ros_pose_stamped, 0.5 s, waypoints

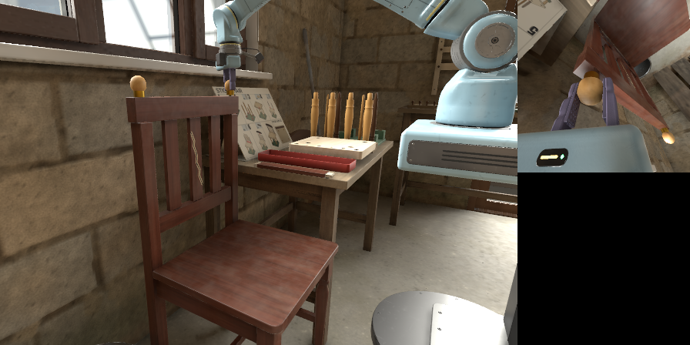R 699 50 906, -6 3 -100, -86 51 7, 32. Camera 115 872 892, 49 -83 -25, -86 -51 1
pose: {position: {x: 0.6993, y: 0.0501, z: 0.9060}, orientation: {x: 0.493, y: -0.869, z: -0.031, w: 0.019}}
gripper: {position: 0.0321}

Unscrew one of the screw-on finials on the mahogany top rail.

pose: {position: {x: 0.6987, y: 0.0323, z: 0.9061}, orientation: {x: 0.869, y: -0.493, z: -0.013, w: 0.037}}
gripper: {position: 0.0227}
